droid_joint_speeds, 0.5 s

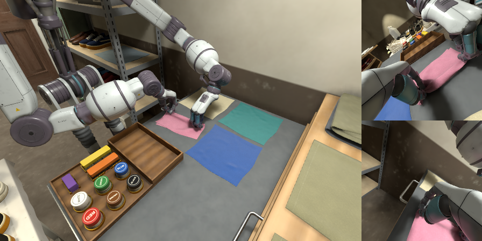R joints 18 11 -56 106 27 -68 -21, 348 213 32, 0 -1 -100, 20 98 -1, 0, tips 23 66 148, 30 81 153, 6 65 152. L joints 38 45 -53 88 89 -67 -81, 539 213 24, 2 0 -100, 20 98 0, 0, tips 24 -56 152, 30 -76 153, 6 -62 155. Torso joints 562. Base. Camera 804 -412 606, -39 66 -64, 87 50 -2

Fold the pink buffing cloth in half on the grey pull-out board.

[0.02, -0.01, 0.01, 0.06, 0.00, -0.08, 0.04, 1.00, 0.000, 0.000, 0.000, 0.000, 0.000, 0.000, 0.000, 0.000, 0.000, 0.03, 0.04, 0.02, 0.09, 0.01, -0.04, 0.08, 1.00, 0.000, 0.000, 0.000, 0.000, 0.000, 0.000, 0.000, 0.000, 0.000, 0.000, 0.000, 0.000, 0.000]
